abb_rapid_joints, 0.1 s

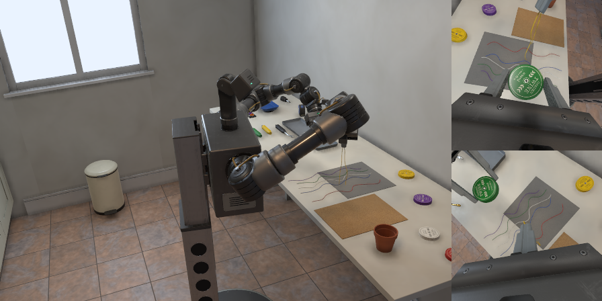R joints 122 3 -109 96 -40 11 -51, 536 112 214, 24 50 -83, 90 -43 0, 0. L joints 83 62 -62 107 -72 27 -115, 509 274 183, 13 -70 -70, -98 -18 0, 69. Torso joints 675. Base. Camera -107 -1478 1019, 8 90 -43, 99 -13 -7
T_ROB_R: MoveAbsJ [121.7,3.3,-109.1,96.0,-39.9,10.5,-51.3], vmax, fine, tool0;
T_ROB_R: g_MoveTo 0.0;
T_ROB_L: MoveAbsJ [82.9,62.1,-61.6,107.5,-71.9,27.1,-114.6], vmax, fine, tool0;
T_ROB_L: g_MoveTo 69.1;
Set_torso [674.9];
Set_base [0.0,0.0,0.0];

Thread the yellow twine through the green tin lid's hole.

T_ROB_R: MoveAbsJ [122.4,3.3,-108.7,95.7,-40.2,11.4,-51.2], vmax, fine, tool0;
T_ROB_L: MoveAbsJ [84.5,60.6,-62.3,106.2,-72.2,27.0,-114.2], vmax, fine, tool0;
T_ROB_L: g_MoveTo 54.8;
